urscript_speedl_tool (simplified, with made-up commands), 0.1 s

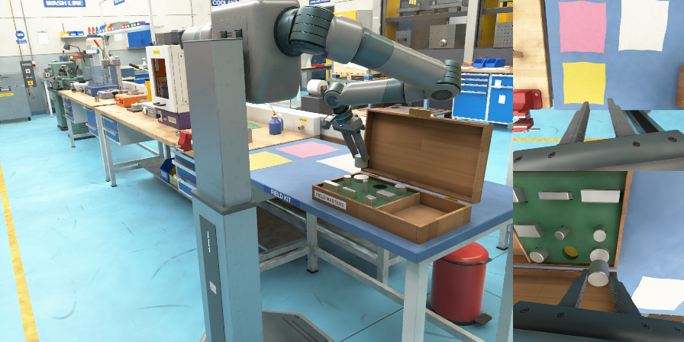R 359 428 1501, 39 90 19, -43 0 91, 46. L 33 198 1928, 0 100 0, 65 0 -76, 41. Base. Camera 566, -2 30 96, 100 5 0

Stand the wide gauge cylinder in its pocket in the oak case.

right: speedl(in_tool([-0.011, -0.176, 0.045, 0.00, 0.00, 0.00]), a=5)
right: rq_move(182)
left: speedl(in_tool([0.000, 0.000, 0.000, 0.00, 0.00, 0.00]), a=5)
left: rq_move(174)
set_base([0.000, 0.000, 0.00])
